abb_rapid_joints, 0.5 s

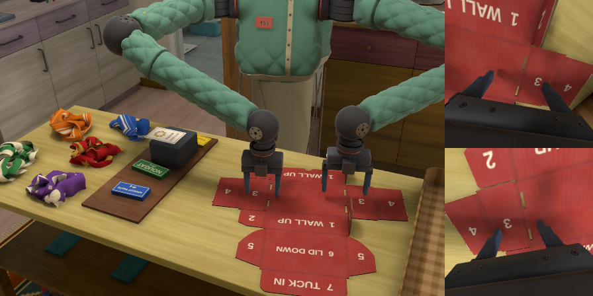R joints 95 21 -112 94 -87 69 -109, 775 38 26, 0 0 -100, -3 100 0, 73. L joints 86 52 -99 107 -96 79 -123, 750 265 40, 0 0 -100, -3 100 0, 100. Torso joints 599. Base. Camera 1838 184 825, -83 -20 -52, -21 98 -4
T_ROB_R: MoveAbsJ [94.5,20.6,-111.8,94.4,-87.5,69.4,-108.9], vmax, fine, tool0;
T_ROB_R: g_MoveTo 72.9;
T_ROB_L: MoveAbsJ [85.8,51.8,-99.0,106.5,-96.4,78.6,-122.7], vmax, fine, tool0;
T_ROB_L: g_MoveTo 100.4;
Set_torso [598.8];
Set_base [0.0,0.0,0.0];

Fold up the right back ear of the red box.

T_ROB_R: MoveAbsJ [92.9,21.7,-109.3,85.0,-84.8,69.6,-119.6], vmax, fine, tool0;
T_ROB_R: g_MoveTo 38.3;
T_ROB_L: MoveAbsJ [83.2,51.9,-99.7,103.9,-98.5,76.1,-124.8], vmax, fine, tool0;
Set_base [-0.1,0.0,0.0];
